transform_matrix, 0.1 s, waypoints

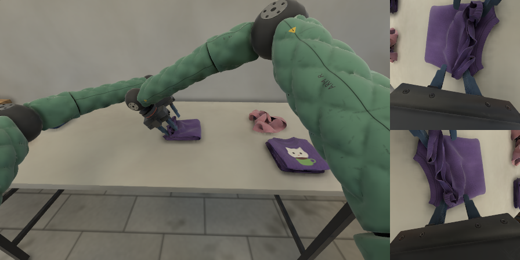R 784 87 46, 18 -56 -81, -4 -83 56, 40. L 914 81 46, -20 -54 -81, 4 83 -56, 40. Base. Camera 154 0 442, 85 -3 -53, -4 -100 0
right matrix: 0.983 -0.043 0.177 0.784 0.064 -0.827 -0.559 0.087 0.170 0.561 -0.810 0.046; gripper: 0.040
left matrix: -0.978 0.040 -0.205 0.914 0.147 0.827 -0.543 0.081 0.147 -0.561 -0.814 0.046; gripper: 0.040
base: 0.000 0.000 0.000

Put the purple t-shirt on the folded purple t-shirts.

right matrix: 0.983 -0.039 0.182 0.784 0.069 -0.830 -0.553 0.085 0.172 0.556 -0.813 0.048
left matrix: -0.979 0.040 -0.202 0.914 0.146 0.827 -0.543 0.079 0.145 -0.561 -0.815 0.049
base: 0.000 -0.001 0.000
